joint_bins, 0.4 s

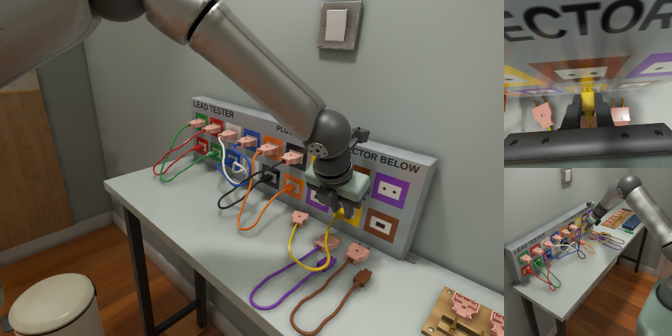R joints 15 54 -26 81 -112 -37 101, 680 -313 72, 52 0 -85, 1 -100 0, 20. Torso joints 531. Camera 155 -543 403, 66 63 -41, 70 -71 4

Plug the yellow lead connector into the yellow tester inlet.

128 131 129 122 130 129 129 0 128
